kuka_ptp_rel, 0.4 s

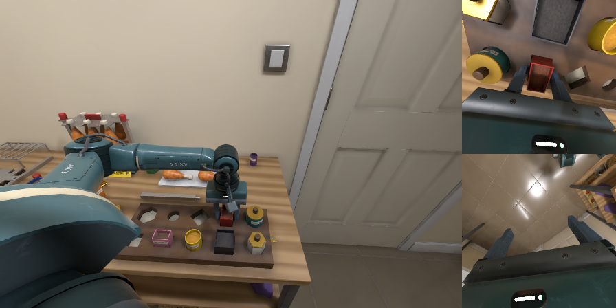R joints 143 81 -111 111 -70 116 -146, 330 -399 330, 0 0 -100, 0 100 0, 110. L joints 64 61 -78 115 -105 86 -96, 394 264 47, -1 0 -100, -52 86 0, 47. Torso joints 337. Base. Head 34 34. Camera 102 50 523, 68 46 -57, 56 -83 0

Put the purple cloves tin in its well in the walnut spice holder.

L: PTP_REL {A1 3.58, A2 -0.77, A3 1.99, A4 -1.31, A5 2.06, A6 3.74, A7 -2.08}
